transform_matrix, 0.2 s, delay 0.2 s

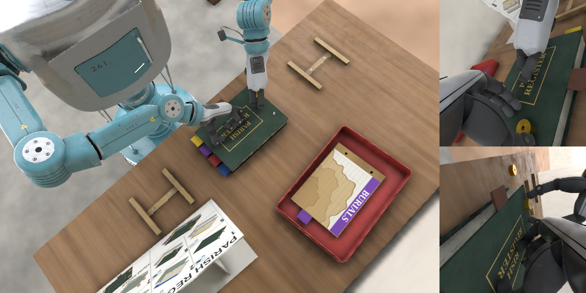R 503 141 859, 58 5 -82, -9 100 0, 30, tips 16 16 107, 16 78 107, 6 44 74. L 459 259 880, 6 -3 -100, -86 50 -7, 38, tips 17 -18 125, 24 -71 126, 6 -71 125. Base. Camera 807 -22 1711, -33 12 -94, 59 80 -10
right matrix: -0.813 -0.087 0.575 0.503 -0.073 0.996 0.048 0.141 -0.577 -0.003 -0.816 0.859; gripper: 0.030; thumb: 0.016 0.016 0.107; index: 0.016 0.078 0.107; middle: 0.006 0.044 0.074
left matrix: -0.501 -0.863 0.062 0.459 -0.865 0.500 -0.034 0.259 -0.002 -0.071 -0.998 0.880; gripper: 0.038; thumb: 0.017 -0.018 0.125; index: 0.024 -0.071 0.126; middle: 0.006 -0.071 0.125
base: 0.000 0.000 0.000

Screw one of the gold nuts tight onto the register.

right matrix: -0.815 -0.087 0.573 0.504 -0.074 0.996 0.046 0.140 -0.574 -0.005 -0.819 0.852; thumb: 0.019 0.014 0.107; index: 0.017 0.078 0.108
left matrix: -0.501 -0.864 0.049 0.459 -0.865 0.501 -0.023 0.260 -0.005 -0.054 -0.999 0.878; gripper: 0.029; thumb: 0.015 -0.020 0.125; index: 0.024 -0.061 0.126; middle: 0.006 -0.062 0.125
